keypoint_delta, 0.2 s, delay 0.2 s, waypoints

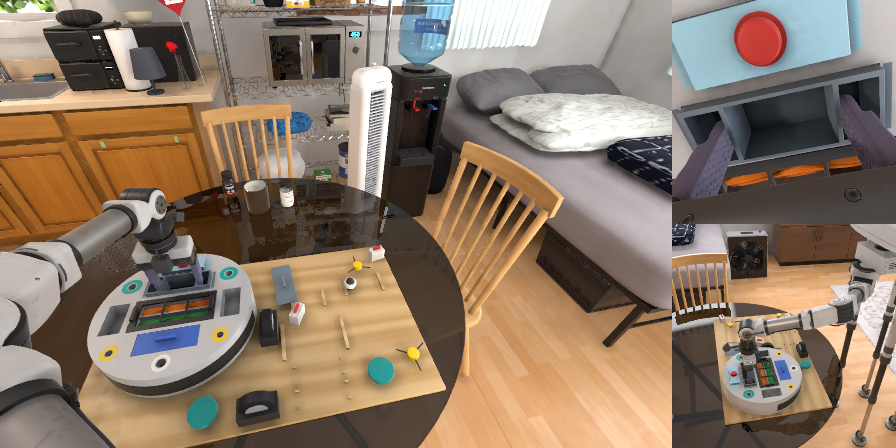R -373 565 502, 0 100 0, 98 0 20, 81. Base. Camera 655, 0 61 79, 100 0 0

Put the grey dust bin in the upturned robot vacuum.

R500501500490499498510499502 B500500500
